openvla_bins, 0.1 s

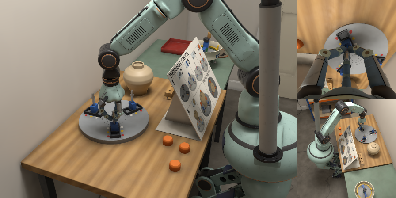R -134 69 1161, 0 85 53, -68 -38 62, 6, tips 0 -10 146, 9 6 146, -10 6 146. Base. Camera 766, 0 -85 -53

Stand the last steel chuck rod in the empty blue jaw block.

128 128 128 128 128 128 23 128 126 128 130 129 128 126 129 128 128 128 128
